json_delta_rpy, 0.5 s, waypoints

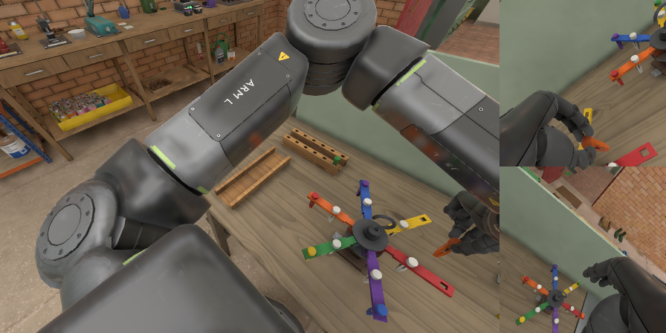R 415 -287 510, 0 0 -100, 100 0 0, 96, tips 15 -12 123, 21 106 124, 4 106 125, -13 107 122, -28 104 102. L 420 -114 218, -1 0 -100, -100 -2 1, 11, tips 15 -32 124, 23 -57 125, 7 -58 125, -10 -43 56, -22 -42 51. Base. Head 45 48. Camera 58 53 588, 45 47 -75, 71 -71 -2

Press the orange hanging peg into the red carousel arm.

{"right": {"position": {"x": 0.5, "y": 0.4, "z": -0.3}}, "left": {"position": {"x": -20.7, "y": -47.1, "z": -30.1}, "rotation": {"roll": -0.4, "pitch": -0.3, "yaw": 0.5}, "grip": 0.00, "thumb": {"thumb_x": 0.2, "thumb_y": -11.9, "thumb_z": -3.7}, "index": {"index_x": -0.9, "index_y": 5.5, "index_z": -1.5}, "middle": {"middle_x": -0.4, "middle_y": 6.8, "middle_z": -2.9}, "ring": {"ring_x": -0.1, "ring_y": -0.2, "ring_z": -0.1}, "little": {"little_x": 0.4, "little_y": 0.0, "little_z": -0.1}}, "head": {"pan": -0.1, "tilt": 0.0}}
